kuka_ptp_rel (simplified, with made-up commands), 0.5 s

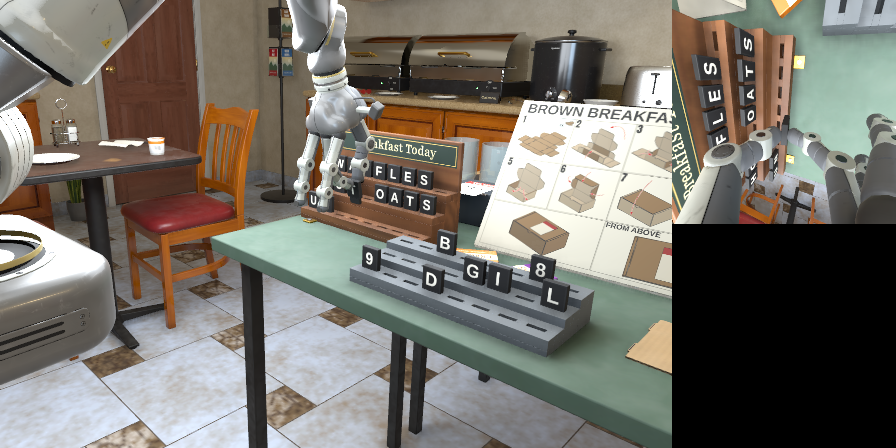R joints 31 42 56 95 143 -59 63, 715 74 125, 32 -2 -95, -95 6 -32, 6, tips 0 -15 176, 30 111 167, 0 14 178, -30 111 168. Torso joints 651. Base. Camera -73 -571 340, 72 63 -29, 66 -75 1

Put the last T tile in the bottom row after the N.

PTP_REL {A1 -12.32, A2 6.50, A3 -5.26, A4 -8.56, A5 -2.65, A6 -1.94, A7 6.26}
GRIP(0.0)
